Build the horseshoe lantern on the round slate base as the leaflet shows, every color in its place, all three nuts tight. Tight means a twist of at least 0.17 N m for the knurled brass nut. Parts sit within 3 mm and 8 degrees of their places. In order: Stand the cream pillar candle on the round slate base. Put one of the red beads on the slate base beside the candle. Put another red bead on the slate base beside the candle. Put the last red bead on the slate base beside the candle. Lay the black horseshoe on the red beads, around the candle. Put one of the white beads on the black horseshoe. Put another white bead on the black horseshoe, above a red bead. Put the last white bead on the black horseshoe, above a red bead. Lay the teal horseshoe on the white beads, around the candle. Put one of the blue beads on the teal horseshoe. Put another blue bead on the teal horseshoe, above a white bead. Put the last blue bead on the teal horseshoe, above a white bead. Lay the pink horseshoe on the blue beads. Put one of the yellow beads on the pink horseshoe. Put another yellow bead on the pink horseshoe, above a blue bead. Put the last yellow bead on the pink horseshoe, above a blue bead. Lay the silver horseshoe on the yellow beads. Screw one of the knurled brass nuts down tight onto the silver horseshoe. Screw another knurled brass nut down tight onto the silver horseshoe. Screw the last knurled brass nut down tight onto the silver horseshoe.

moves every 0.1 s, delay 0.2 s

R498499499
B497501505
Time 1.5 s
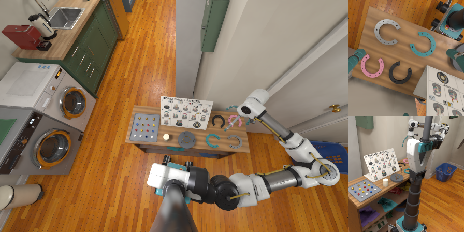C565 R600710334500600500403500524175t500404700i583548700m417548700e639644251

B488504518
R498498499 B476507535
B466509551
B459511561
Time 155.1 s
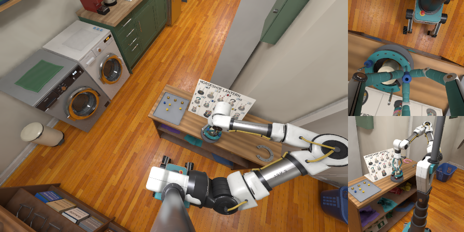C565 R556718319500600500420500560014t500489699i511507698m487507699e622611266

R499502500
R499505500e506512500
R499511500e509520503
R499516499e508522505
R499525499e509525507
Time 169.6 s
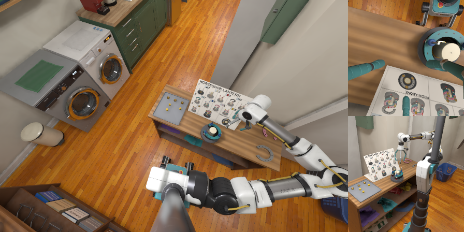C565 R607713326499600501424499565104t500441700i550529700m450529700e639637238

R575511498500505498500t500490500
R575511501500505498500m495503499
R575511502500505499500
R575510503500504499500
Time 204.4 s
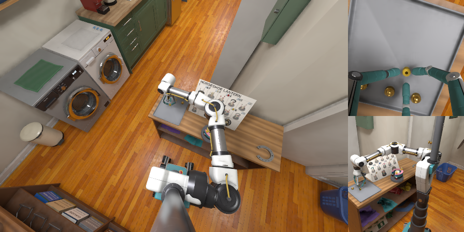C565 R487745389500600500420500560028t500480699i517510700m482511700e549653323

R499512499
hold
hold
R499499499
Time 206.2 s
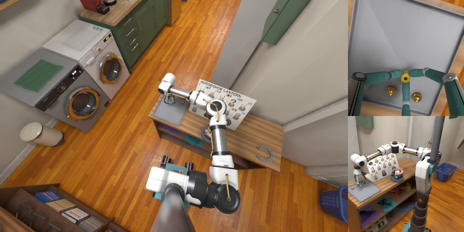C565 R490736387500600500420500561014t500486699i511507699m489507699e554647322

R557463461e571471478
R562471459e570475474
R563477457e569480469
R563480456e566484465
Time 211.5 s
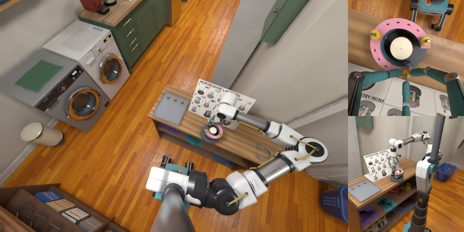C565 R570717335500600500420500560024t500481699i515509699m484509700e631635267

R564492465500495500500t500483500i516509500m485509500e524519434
R569505463499494500500t500483500i515509500m485509500e522526430
R570509462499493500500t500483500i515509500m485509500e516530433
R570511462499493499500t500483500i515508500m485509500e511529434
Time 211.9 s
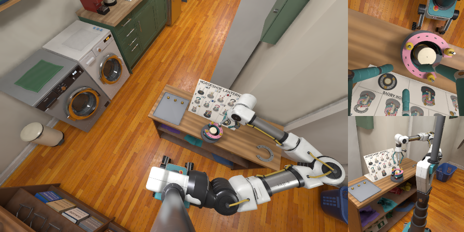C565 R591712324499600500417499556069t500459699i535521699m465520700e639639246

R569512462500492499500t500483500i515508500m485509500
R569512462500492499500t500484500i515508500m485509500
R569512463500492499500t500484500i515509500m485508500
R569512462499492499500t500487500i513507500m488507500
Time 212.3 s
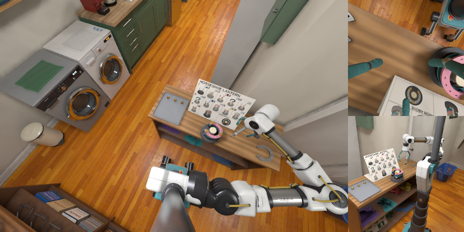C565 R615717312499600500412499548114t500436700i554531700m445532700e641650224

R569513462500492498500
R570513462500492498500i503502500
R569514462500492499500e491516467
R568518463500493499500e492515473
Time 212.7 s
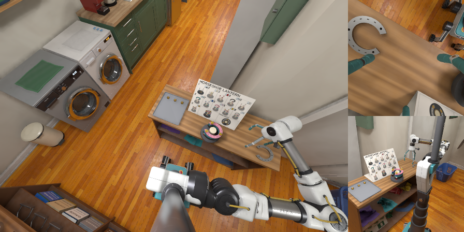C565 R640722299499600500408499539141t500423700i567538700m434538700e639657207

R564525466500493499500e493513478
R551535472500494499500e495510486
R536542479500495498500
R519540488
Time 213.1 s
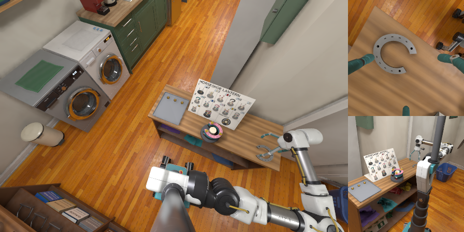C565 R663731288499600500405499531141t500423700i567539700m434539700e637661199

R508531495
R501517498500499499500
hold
hold
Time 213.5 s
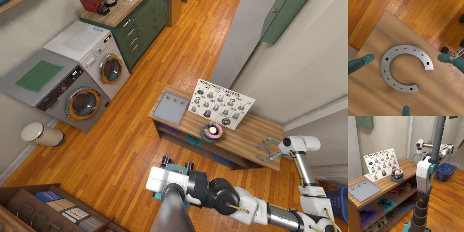C565 R668743285500600500404500529141t500423700i567539700m434539700e636662198

hold
R498499500
hold
R498506500
R498519499
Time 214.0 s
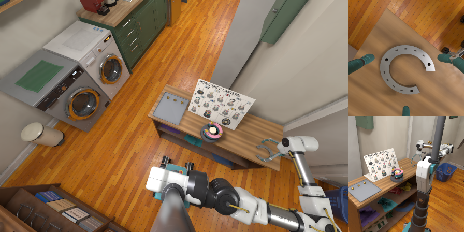C565 R668743285500600500404500528141t500423700i567539700m434539700e636662198

R499526499
R499523499
R499514499
hold
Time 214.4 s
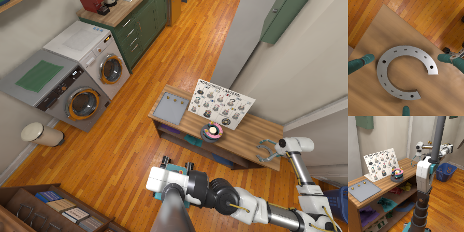C565 R668751285500600500404500528141t500423700i567539700m434539700e636661199

R499501499
hold
hold
hold
Rt500505500i496497500m503498500
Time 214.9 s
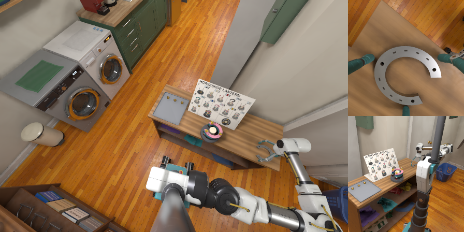C565 R668753285500600500404500528141t500423700i567539700m434539700e637661200

Rt500511500i491495500m508495500
Rt500511500i490494500m509494500
Rt500505500i496498500m503498500
Rt500499500i501500500
Rt500509501i489493501m511494501
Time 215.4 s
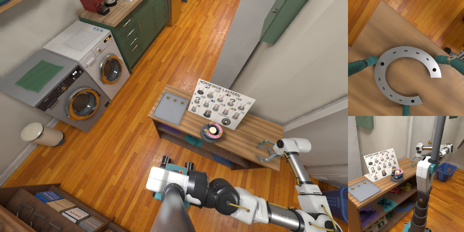C565 R668753285500600500404500528125t500432699i560535699m440535700e637661200

Rt500519500i476486500m523487500
Rt500527500i467481499m532482499
R498491500t500525499
R498477500m531482499
R494458502
R486441504
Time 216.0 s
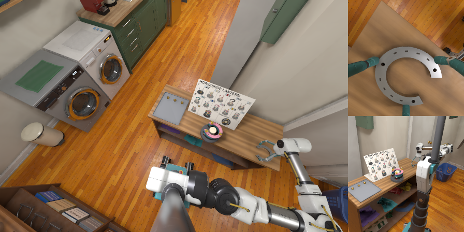C565 R668751285500600500404500528121t500435699i559534700m441535700e636661199

R473434509500501500500e500501501
R459437515500503500500t500522500i469482499m530482499
R447448520499504500500
R437461523499505500500
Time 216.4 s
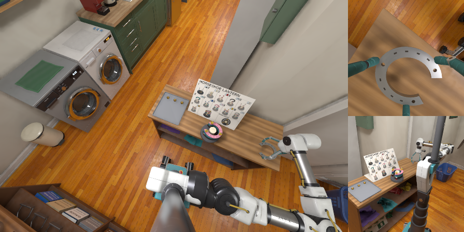C565 R661730288500600501405500530121t500435699i559534700m441534700e636661198

R432470525499506500500
R430475526500508501500
R430477526500508501500
R429479526500509501500
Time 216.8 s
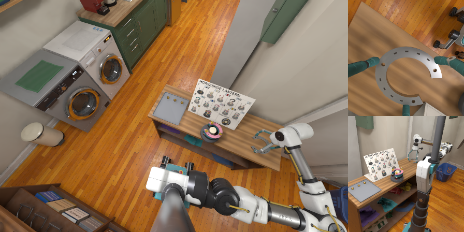C565 R638719296501600500407501537121t500435699i558535700m441534700e638658205

R429479526500509501500
R428480526500509501500e504477542
R428482526500509501500e502474545
R428484526500508500500m531483499e499470551
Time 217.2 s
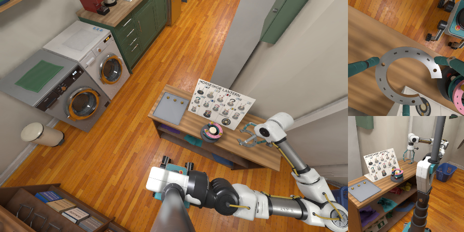C565 R614713305500600500412501547121t500435699i558535700m441534700e640651219

R428487526500508500500e496472554
R428490527500508501500e492473557
R430495525500507501500e489476556
R436499523501506501500e486479552
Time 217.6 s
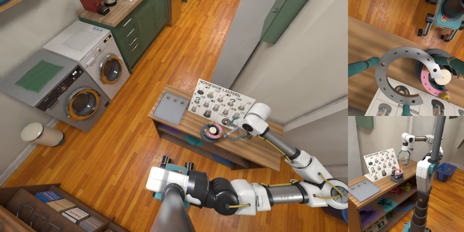C565 R589709315501600500417501555121t500435699i559535700m441535700e639640239

R449504518501504501500e487486541
R467509511e492494524
R484510504500501501500e497503511
R494507500e501505501
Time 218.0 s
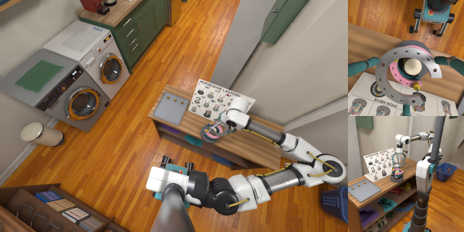C565 R571710321501600500420501560121t500435699i559535700m441535700e635634256

hold
hold
hold
hold
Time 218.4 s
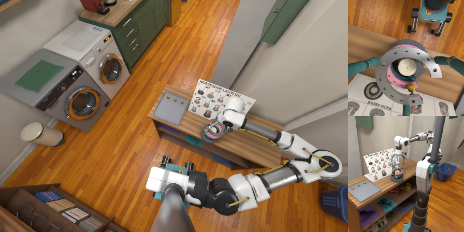C565 R570713322500600500420500560121t500435699i559535700m441535700e634634257

R499499499
R499502499
R499504499
R500505499
R500505498
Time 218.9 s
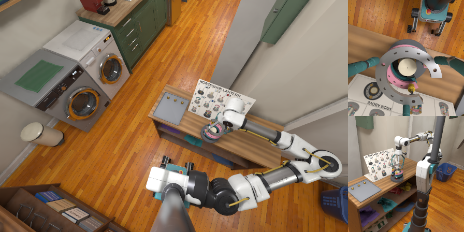C565 R570714322500600500420500560121t500435699i559535700m441535700e634635257

R499505498
R498504499
R498504500
R498504500
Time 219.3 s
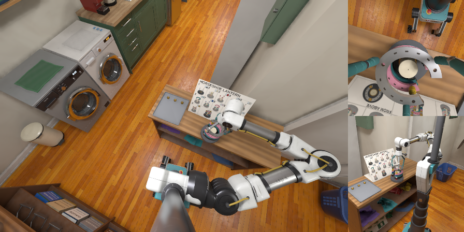C565 R570716321500600500420500560121t500435699i559535700m441535700e635636257

R499505499i469483499m531484499
R499505499
R499505499
R499505499
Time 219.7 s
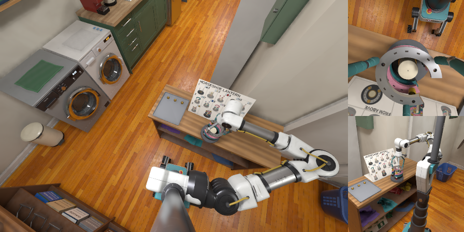C565 R570719322500600500420500560122t500435699i559535700m442535700e635637258

R498504499
hold
hold
hold
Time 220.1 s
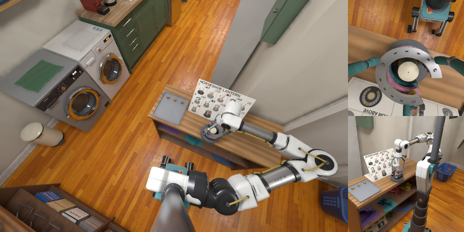C565 R570721321500600500420500560122t500435699i559535700m442535700e635638258

hold
R499498499t500519500i472485499m528485499
R499500499t500509501i487493501m512493501
Rt500499500i501500500m499500500
R499498499t500499500i501500500m499501500
R499492499t500499500i501501500m499501500
R498485499t500498500i501501500m499501500
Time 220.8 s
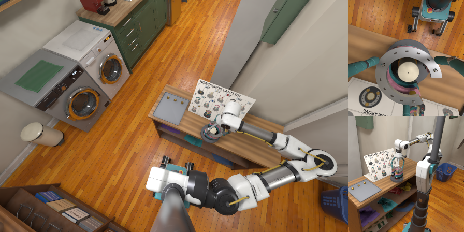C565 R570721322500600500420500560125t500433699i560536700m440536700e635639258

R498479500t500496500i503502500m497502500
R498478499t500492500i505502500m495502500
R499484499i503501500e500492495
R499491499m498500500
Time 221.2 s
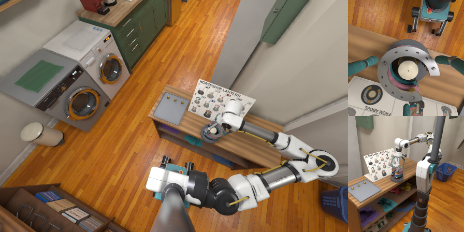C565 R570716322500600500420500560131t500430699i563537700m438538700e635637257

hold
hold
hold
R492490507t500506500i496497500m504497500
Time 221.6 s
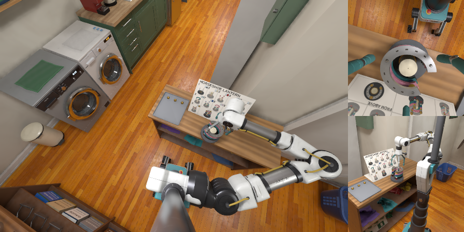C565 R570714322500600500420500560138t500425699i565538700m435538700e635635257

R485483517t500512500i491495500m509495500
R472484535500497500500t500512500i490494500m509494500
R461493549500493500500t500512500i490494500m510494500
R454500558500486500500t500512500i490494500m510494500e464491562
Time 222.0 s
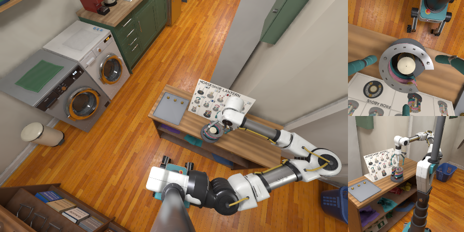C565 R567711326500600500420500560122t500434699i558534700m441534700e631632264

R451504561501480500500t500512500i490494500m510495500
R451503561501475500500t500512500i490494500m510494500
R452503560501471500500t500512500i490494500m510494500
R452502560501469500500t500512500i490494500m510494500e451505551
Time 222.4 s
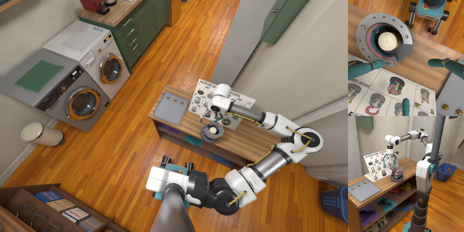C565 R552710345500600499411500545092t500449699i546526700m453527700e617629286

R452502560501468500500t500512500i490494500m510494500
R451501560502467500500t500512500i489494500m511494500
R452502560502467501500t500511500i489494500m511494500
R454510558501467501500t500505500i491495500m510494500
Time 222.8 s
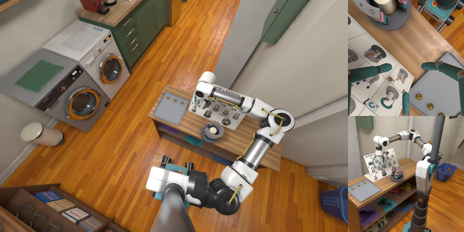C565 R536712366500600498400500509061t500465699i533519700m466519700e598632305

R457521555501468500500t500504500i495497500m505497500e437524534
R463539546502469500500i497498499m503498499
R472554535502471500500t500510498i490494497m510495497
R483561521502474500500t500501500i499500500m501499500e472539513
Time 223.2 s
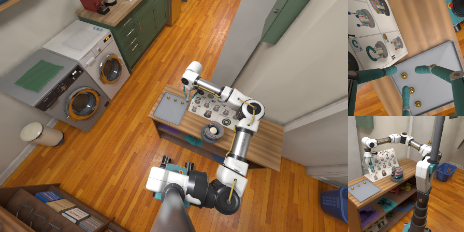C565 R521716386500600498405499470040t500474699i523513700m477513700e576640317

R491558511502478500500t500498501e484535507
R496546504502485500500t500495501e492525503
R499534500
R499518499i501500500
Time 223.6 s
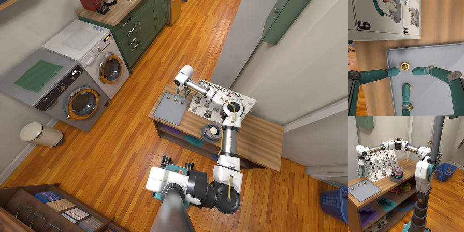C565 R515737394500600499418499442035t500476700i521512699m479512699e568652320

R499508499
hold
R499499499
hold
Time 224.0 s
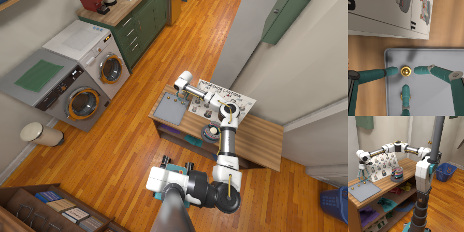C565 R515744395500600500421500439037t500475699i522512699m478512700e568655320

R499500499
R499509499
R499518500
R499522499
R499519499
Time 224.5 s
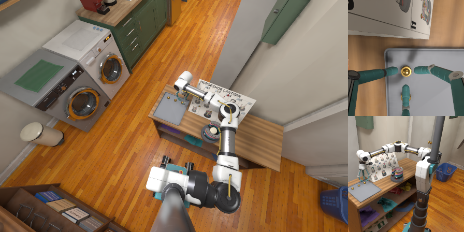C565 R515746395500600500421500439037t500475699i522512699m478512700e568657321

R499511499
hold
hold
hold
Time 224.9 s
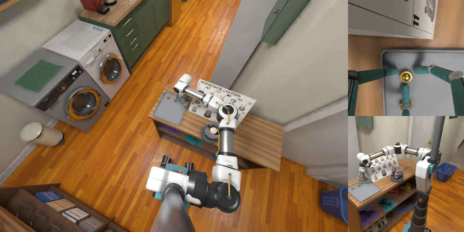C565 R515752395500600500421500439037t500475699i522512699m478512700e567660321

Rt500503500i498499500m503499500
Rt500505500i496498500m505498500
Rt500505500
Rt500505500i496498500m504497500
Rt500504500i496498500m504498500
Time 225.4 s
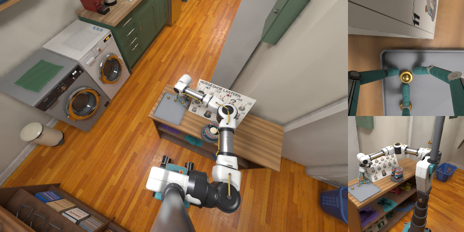C565 R515752395500600500421500439029t500480699i518511699m482510699e567660321

Rt500501500i499499500m501499500
Rt500505499i494496498m507496498
R499500499t500506498i493496497m508495497
R499497499t500504499i495498499m505497499
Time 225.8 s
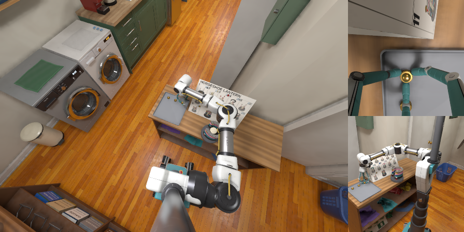C565 R515752395500600500421500439022t500483699i516509699m485509699e567660321

R499484499i495498499m505497499
R499466499t500504499i494497498m506497498
R501444497500498500500i494496498m507496498e506469499
R503429492500494500500m507496497e512461496
